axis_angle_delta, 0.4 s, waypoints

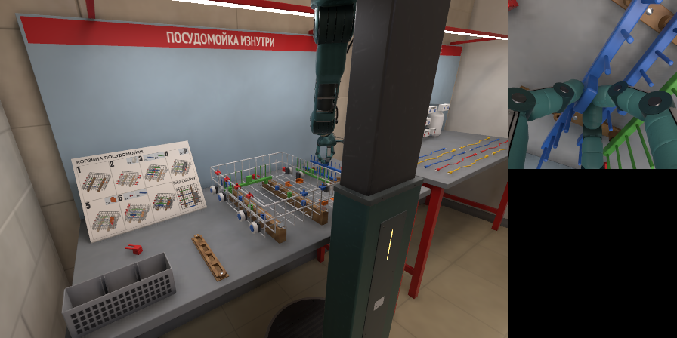R 406 -353 81, 0 0 -100, -1 100 0, 5, tips 0 -17 152, 7 4 148, -6 4 148. Base. Camera -478 595 505, 81 -47 -34, -51 -86 -4

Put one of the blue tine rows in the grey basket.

position: -2.1 8.3 10.7; rotation: -0.09 -0.12 0.99 19.1; gripper: 0.2; thumb: 0.0 2.2 -1.1; index: -1.6 -1.0 -1.2; middle: 1.5 -1.0 -1.2
base: 0.0 0.0 0.0
